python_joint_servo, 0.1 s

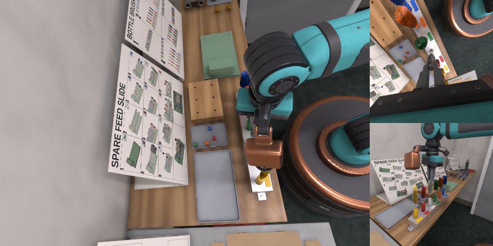R joints 7 -10 105 0 85 -67, 545 -60 205, 0 0 -100, -87 50 0, 12. Camera 709 144 731, 3 -46 -89, -94 29 -18
arm.servo_j([0.123, -0.182, 1.840, -0.002, 1.484, -1.171])
arm.gripper.move(0.012)

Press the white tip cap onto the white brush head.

arm.servo_j([0.125, -0.185, 1.844, 0.003, 1.477, -1.173])
arm.gripper.move(0.027)
